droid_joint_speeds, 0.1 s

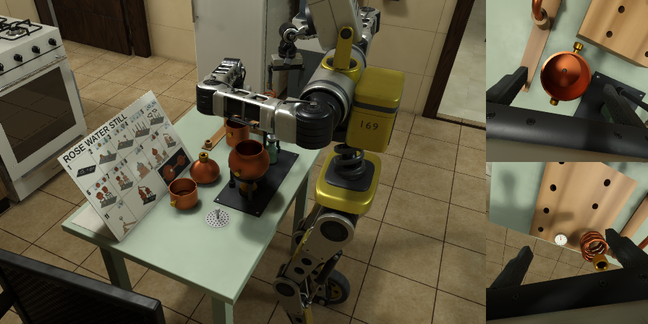R joints 90 94 -97 127 -94 84 -88, 300 -380 173, 0 0 -100, 85 52 0, 108. L joints 86 -9 -99 71 -90 65 -3, 415 -171 140, 3 -26 -97, -99 -13 0, 110. Torso joints 459. Base. Camera -114 1033 945, 30 -72 -62, -92 -39 0

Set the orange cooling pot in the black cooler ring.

[0.00, -0.01, 0.00, 0.00, 0.00, 0.01, 0.01, 0.02, -0.01, -0.02, 0.00, -0.03, 0.03, 0.03, -0.01, 0.00, 0.000, 0.000, 0.000, 0.00]
